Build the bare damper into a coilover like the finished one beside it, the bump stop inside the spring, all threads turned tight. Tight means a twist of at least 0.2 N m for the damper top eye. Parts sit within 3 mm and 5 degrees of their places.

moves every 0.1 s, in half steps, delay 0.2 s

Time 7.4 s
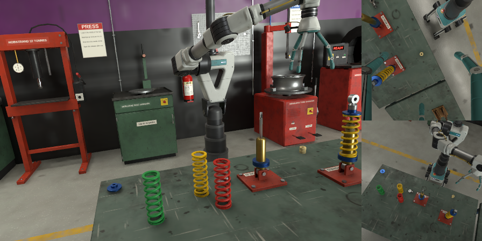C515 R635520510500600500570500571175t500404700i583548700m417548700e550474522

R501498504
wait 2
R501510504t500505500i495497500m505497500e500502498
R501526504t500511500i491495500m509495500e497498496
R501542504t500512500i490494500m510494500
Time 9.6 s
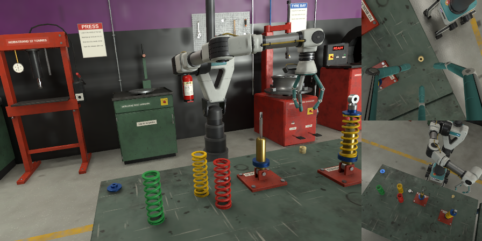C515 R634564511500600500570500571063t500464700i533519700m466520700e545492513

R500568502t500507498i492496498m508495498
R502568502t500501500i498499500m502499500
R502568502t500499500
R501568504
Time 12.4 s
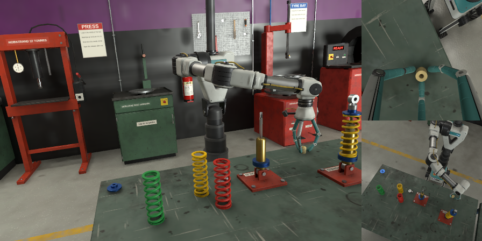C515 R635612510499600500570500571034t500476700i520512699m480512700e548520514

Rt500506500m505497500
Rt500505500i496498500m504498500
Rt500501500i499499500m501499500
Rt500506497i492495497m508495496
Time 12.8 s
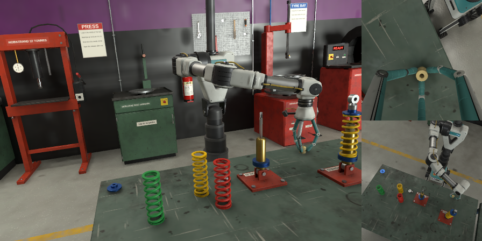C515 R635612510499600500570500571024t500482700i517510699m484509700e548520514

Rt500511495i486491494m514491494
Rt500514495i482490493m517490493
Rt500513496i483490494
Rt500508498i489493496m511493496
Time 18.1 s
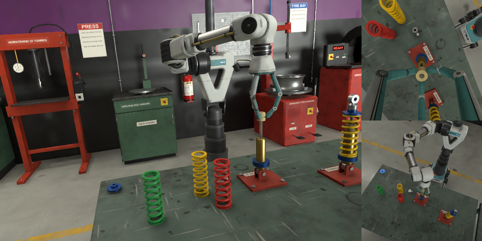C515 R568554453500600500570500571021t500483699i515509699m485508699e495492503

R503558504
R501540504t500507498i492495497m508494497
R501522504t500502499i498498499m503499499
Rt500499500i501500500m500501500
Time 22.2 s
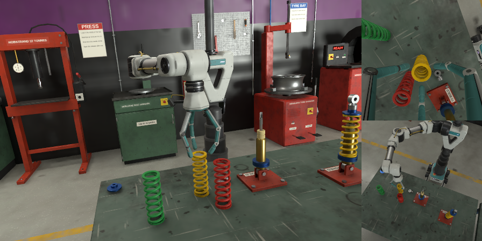C515 R511577439500600500570500571061t500462699i532519699m469518699e459503512

Rm498501501
Rt500501501i499499501m501500501
Rt500504500i496498500m504498500
Rt500505500
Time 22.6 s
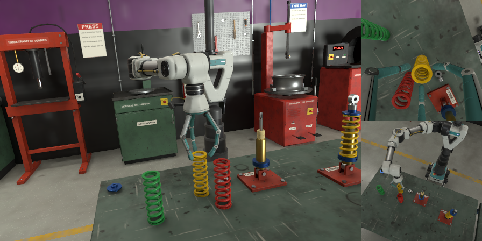C515 R511578439500600500570500571061t500462699i532518699m468518699e459504512

Rt500505500i496497500m504497500
Rt500505500i496497500m504498500
Rt500505500i496497500m504498500
Rt500501500i499499500m501499500
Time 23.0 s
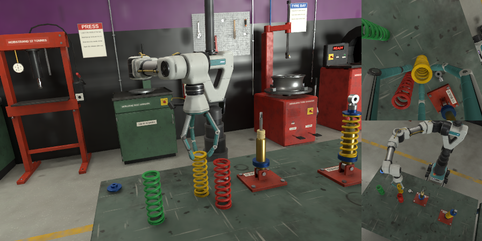C515 R511578439500600500570500571050t500468699i528516700m472516700e459504512

Rt500506499i491495498m508495498
Rt500512497i484491495m516491495
Rt500516496i479488494m520488494
Ri480489494
Rt500514496
hold
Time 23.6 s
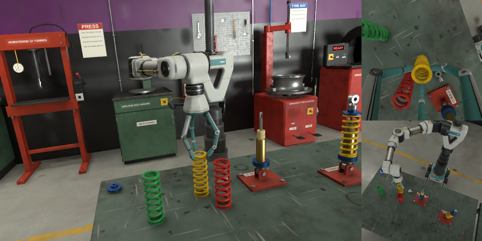C515 R510578439500600500570500571046t500471699i526515699m474515699e459504512

Rm520490494
Ri481488494
hold
R503492504
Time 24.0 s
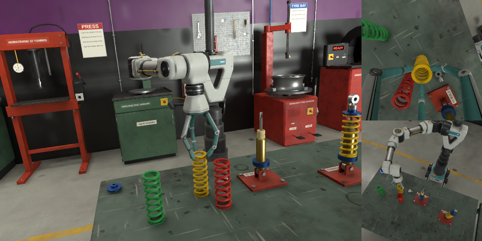C515 R510578439500600500570500571046t500471699i525515699m474514699e459504512

R507466505
R514434507
R526400509
R540380514
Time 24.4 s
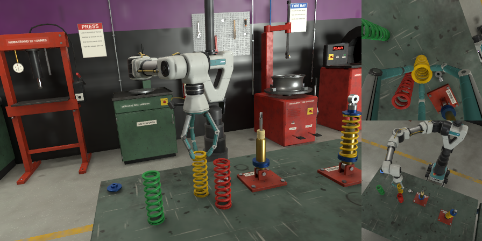C515 R511578439500600500570500571046t500471699i526515699m475515699e459504512

R552374516
R558376517
R563380520
R568384521
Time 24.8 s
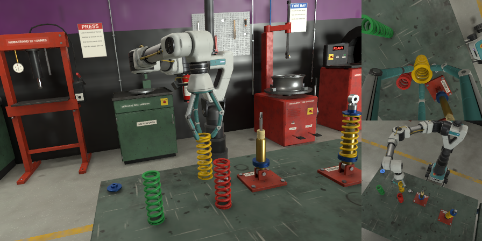C515 R516560441500600500570500571046t500471699i526515699m475515699e462497511

R574386522e558444492
R576390521
R578392523
R580394524
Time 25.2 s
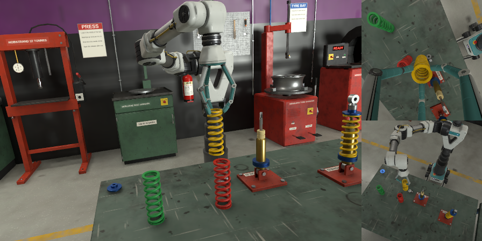C515 R526542443500600500570500571046t500471699i526515699m475515699e471487509

R583396526
R587398525e585442505
R589402525e588440513
R591406526498500500500e595442515
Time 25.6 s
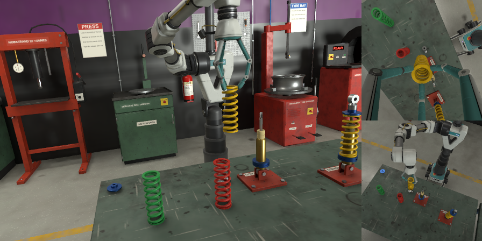C515 R539524446500600500570500571046t500471699i526515699m475515699e483478509

R597416527
R597434527
R578480523
R550522516
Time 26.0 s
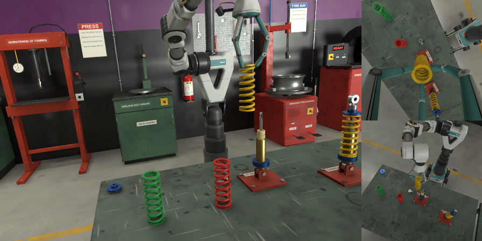C515 R557506451500600500570500571046t500471699i526515699m475515699e500467511

R520534508
R503522504
hold
hold
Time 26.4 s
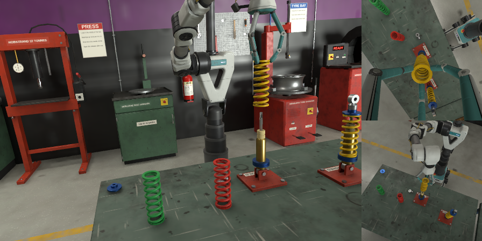C515 R568506453499600500570501571046t500471699i526515699m475515699e508467511

hold
hold
hold
R503518504
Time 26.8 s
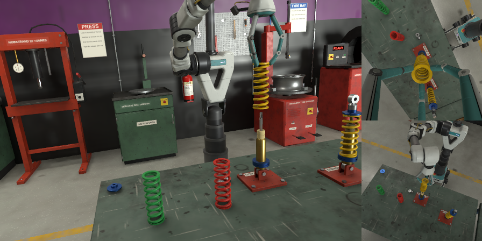C515 R567508453500600500570500571046t500471699i526515699m475515699e507468511

R503542504500500498500
R503568504
R500576502
R503576504
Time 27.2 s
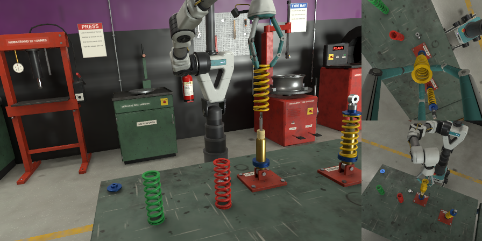C515 R568511453500600499570500571046t500471699i526515699m475515699e505469510

R503568505
R503558505
R501548504
R501542504
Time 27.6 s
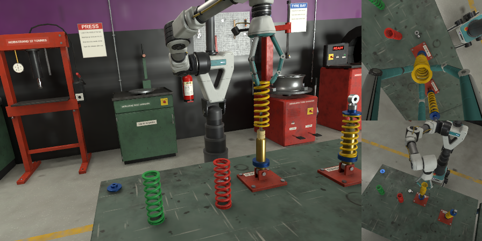C515 R568525453501600500570500571046t500471699i526515699m475515699e500476507

R501542504t500513497i480489493m519488494
R501546504
R501552504
R501564504
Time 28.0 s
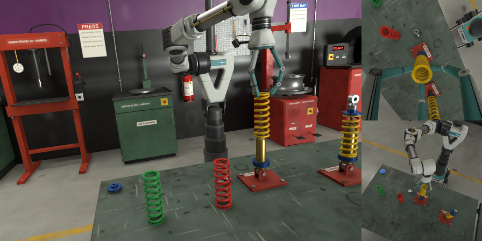C515 R568534453501600500570500571046t500471699i526515699m475515699e497480506

R503574504
R503574504
R500566502i482488494m521490494
R501548504
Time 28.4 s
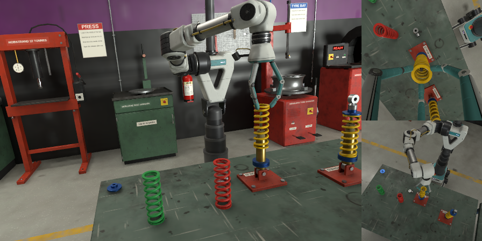C515 R568545453501600500570500571046t500471699i525515699m474514699e495486505

R503534504t500510498i486491496m516493496
R503516504t500503499i495497499m505497499
Rt500499500i500501500m499500500
Rt500499500i500501500m498500500
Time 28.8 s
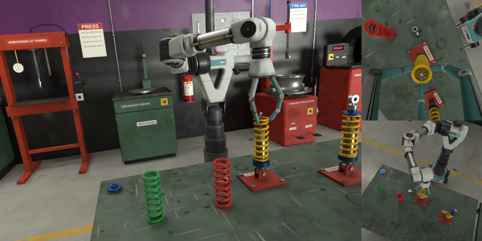C515 R568555453501600500570500571046t500471699i525515699m474514699e494491504

Rt500499500i501501500m498501500
Rt500498500i501501500m498501500
Rt500495500i505503500m495503500
Rt500492500i506504500m494504500
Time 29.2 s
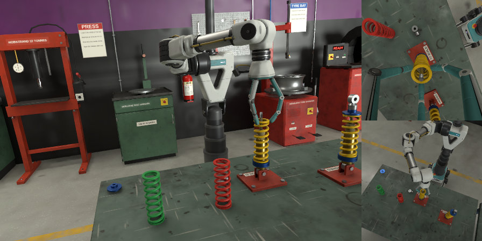C515 R568557453501600500570500571050t500468699i527516699m472515700e494491504

hold
Rt500497500i503501500
hold
hold
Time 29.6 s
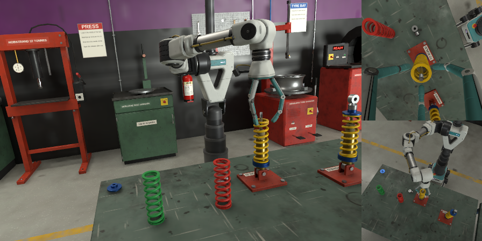C515 R568557453501600500570500571064t500461699i532520699m466519699e494491504

R501466504t500495500i505503500m496503500
R495436503
R464416505500502500500
R428426506500504500500
R393454505500506500500
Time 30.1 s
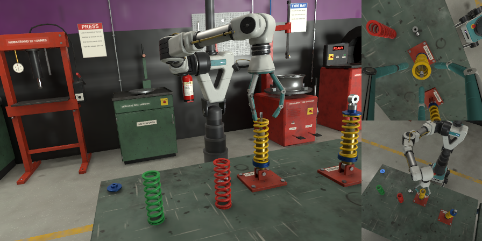C515 R567550453501600500570500571074t500456699i537522699m463521699e494489504

R374484505
R369508506502504502500e395508525
R369520506502504502500e398514529
R373528505500504502500e400520532
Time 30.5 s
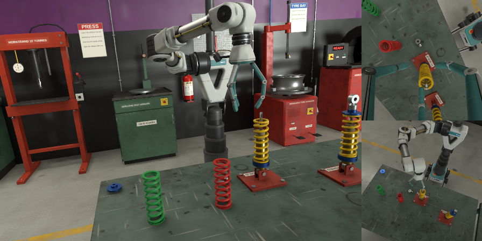C515 R549544454501600499572500569075t500455699i538522699m462522699e481486507

R373534507500504502500e403526536
R375536507500504500500e404528540
R375538507500506500500e409526543
R375542507
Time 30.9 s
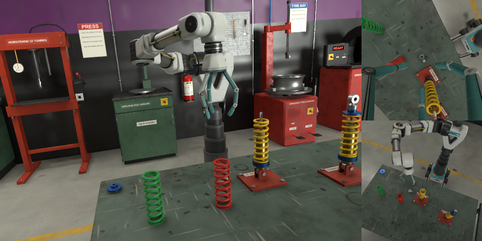C515 R526549454501600500574500567075t500455699i538522699m462522699e462489513

R377544507500504502500
R376546505500504502500
R379548506500504502500
R379550506500506502500
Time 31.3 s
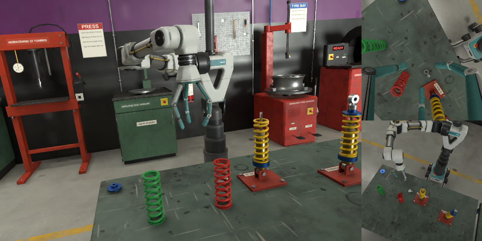C515 R504557455501600500576500565075t500455699i538522699m462522699e447493521

R379552506
R379552506500506500500
R379554506
R381556506500504500500
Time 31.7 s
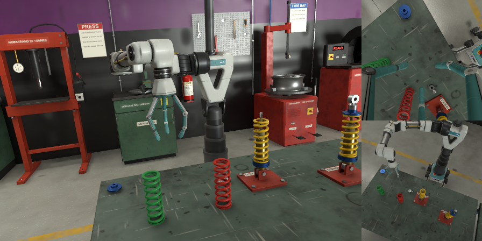C515 R482566455500600500578500563075t500455699i538522699m462522699e435499530

R383558505500504502500
R383560505500506502500e469516539
R385562507
R385562507498504500500
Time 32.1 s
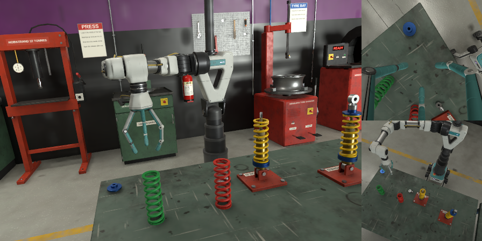C515 R461577456501600501579499561075t500455699i538522699m462522699e427504538

R389568506498504500500
R393574505
R403580505498504502500
R427584505
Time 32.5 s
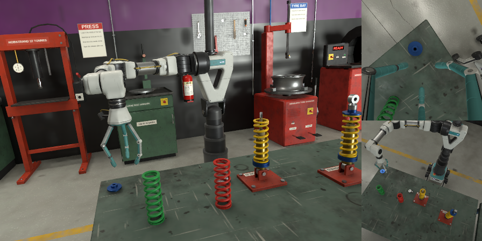C515 R441589457501600501581499559075t500455699i538522699m462522699e423506544

R456582505
R484556503
R496526503
hold
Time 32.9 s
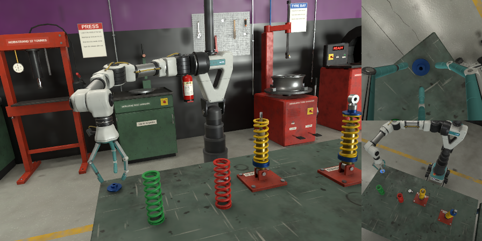C515 R429604457500600500582500558075t500455699i538522699m462522699e422510545

R503496504500500500500
hold
hold
hold
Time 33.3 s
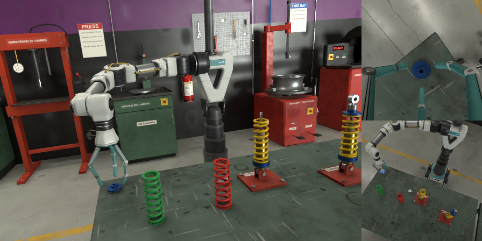C515 R428606457500600500582500558075t500455699i538522699m462522699e422511545

hold
hold
R502494502
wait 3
R500512502t500503500i498499500m502499500
